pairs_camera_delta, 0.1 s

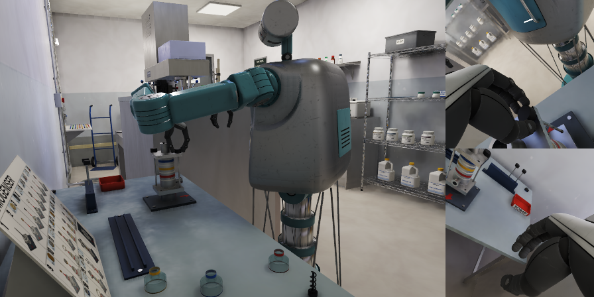R 0 -112 1397, 3 98 17, -98 6 -18, 38, tips 14 20 124, 24 73 125, 7 73 125. L -167 1 1080, 2 98 17, -84 11 -52, 21, tips 15 -29 124, 24 -66 125, 6 -65 125. Base. Camera 393, -3 -98 -18

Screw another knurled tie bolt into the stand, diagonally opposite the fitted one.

R: position x=+0 y=+0 z=-1 thumb thumb_x=+0 thumb_y=+0 thumb_z=+0 middle middle_x=+0 middle_y=+0 middle_z=+0 | L: position x=+1 y=+0 z=+0 rotation rx=-0.8 ry=-29.9 rz=-5.4 grip=+1 thumb thumb_x=+0 thumb_y=-1 thumb_z=+0 index index_x=+0 index_y=-1 index_z=+0 middle middle_x=+0 middle_y=-1 middle_z=+0 | base forward=+0 left=+0 turn_left=+0.0
